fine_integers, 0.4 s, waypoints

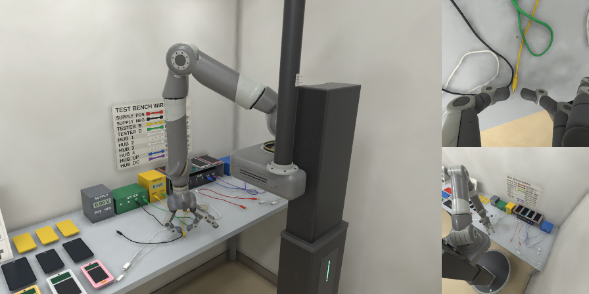R 348 220 26, -3 -5 -100, -41 -91 5, 18, tips 0 -22 158, 30 125 157, 0 20 160, -30 124 157. Base. Camera -559 854 721, 71 -64 -30, -67 -74 1
34752,22001,2645,30204,-6525,-226,1839,0,-2207,15810,3034,12482,15692,0,1962,16038,-3034,12424,15658,0,0,0

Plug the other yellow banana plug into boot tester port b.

34714,21986,707,30225,-6529,-222,1289,0,-2044,15642,3034,12272,15797,0,1449,15820,-3034,12278,15850,-2,1,0
